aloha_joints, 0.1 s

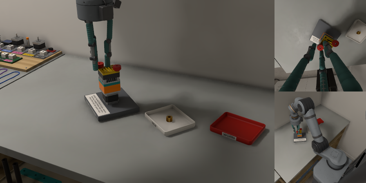R joints -12 22 31 103 -14 55 123, 578 -32 142, -1 0 -100, 54 -84 0, 31. Torso joints 817. Base. Camera -217 -584 535, 78 42 -46, 46 -89 -3
[-0.202, 0.376, 0.541, 1.790, -0.251, 0.953, 2.140, 0.24, 0.817, 0.000, 0.000, 0.000]

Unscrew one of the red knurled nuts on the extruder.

[-0.136, 0.281, 0.531, 1.807, -0.252, 0.944, 1.692, 0.12, 0.817, 0.000, 0.000, 0.000]
